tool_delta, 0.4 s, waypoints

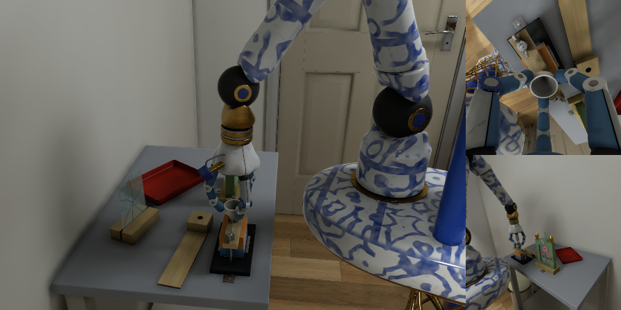R 1 497 741, -3 100 -1, -39 -1 92, 35, tips 0 -25 146, 22 13 146, -22 13 146. Base. Camera 608, 0 46 89, 100 0 0

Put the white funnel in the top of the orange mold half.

R500500500501500501505t500496500i502501500m498501500
